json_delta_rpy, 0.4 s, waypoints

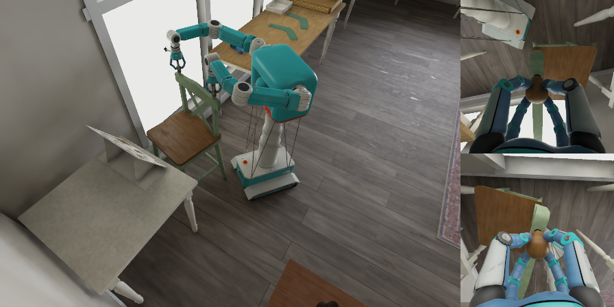R 554 -424 296, 0 0 -100, -99 11 0, 28, tips 0 -20 122, 21 0 122, 0 22 122, -21 0 122. L 409 -98 301, 0 -1 -100, 37 93 -1, 27, tips 0 20 122, 21 0 122, 0 -21 122, -20 0 122. Base. Camera 764 1134 1302, -22 -58 -78, -94 35 1

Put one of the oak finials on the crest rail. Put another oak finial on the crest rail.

{"right": {"position": {"x": -0.1, "y": 0.0, "z": -7.9}, "grip": 0.11, "thumb": {"thumb_x": 0.0, "thumb_y": 25.1, "thumb_z": -15.1}, "index": {"index_x": -36.0, "index_y": 3.0, "index_z": -27.0}, "middle": {"middle_x": -1.0, "middle_y": -37.9, "middle_z": -29.9}, "ring": {"ring_x": 35.0, "ring_y": 3.0, "ring_z": -25.0}}, "left": {"position": {"x": 0.2, "y": 0.2, "z": -7.5}, "grip": 0.10, "thumb": {"thumb_x": 0.0, "thumb_y": -25.5, "thumb_z": -15.9}, "index": {"index_x": -35.9, "index_y": 0.0, "index_z": -26.9}, "middle": {"middle_x": 3.0, "middle_y": 37.0, "middle_z": -27.0}, "ring": {"ring_x": 35.9, "ring_y": 0.0, "ring_z": -26.9}}, "base": {"forward": 0.2, "left": 0.0, "turn_left": 0.0}}
